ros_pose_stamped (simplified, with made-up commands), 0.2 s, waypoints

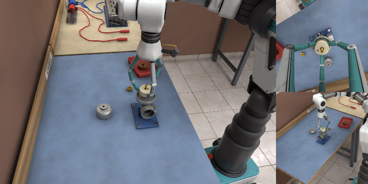R 496 -85 137, 0 0 -100, 87 49 0, 47, tips 0 -30 199, 27 15 199, -26 15 199. Camera 711 479 647, -23 -72 -66, -96 28 4
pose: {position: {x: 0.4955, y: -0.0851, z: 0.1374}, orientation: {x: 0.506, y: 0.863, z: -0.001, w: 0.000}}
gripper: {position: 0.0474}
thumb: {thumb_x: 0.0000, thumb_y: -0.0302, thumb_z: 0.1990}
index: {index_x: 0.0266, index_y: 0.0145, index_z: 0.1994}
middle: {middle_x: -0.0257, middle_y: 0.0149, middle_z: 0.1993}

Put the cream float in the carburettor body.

pose: {position: {x: 0.4953, y: -0.0853, z: 0.1293}, orientation: {x: 0.506, y: 0.863, z: -0.001, w: 0.000}}
gripper: {position: 0.0325}
thumb: {thumb_x: 0.0000, thumb_y: -0.0231, thumb_z: 0.1975}
index: {index_x: 0.0170, index_y: 0.0082, index_z: 0.1972}
middle: {middle_x: -0.0160, middle_y: 0.0086, middle_z: 0.1968}
